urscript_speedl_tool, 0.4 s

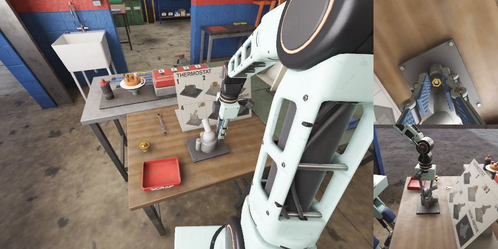R 151 500 451, 0 100 -1, 9 -1 -100, 21. Base. Camera 1460, 0 71 71, 100 0 0

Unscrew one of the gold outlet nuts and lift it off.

speedl(in_tool([-0.004, 0.014, 0.000, 0.02, -0.01, 1.95]), a=5)
rq_move(254)
set_base([0.000, 0.000, 0.000])
